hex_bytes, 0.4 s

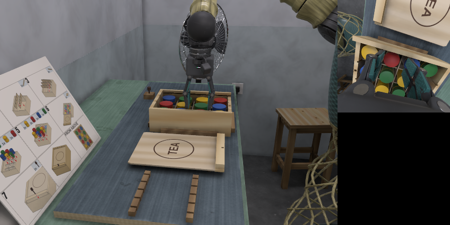R 93 354 948, 0 100 0, -99 0 16, 57. Base. Camera 469, 0 38 92, 100 1 0

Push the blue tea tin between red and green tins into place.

7E0A4074F8008008007EB800800800
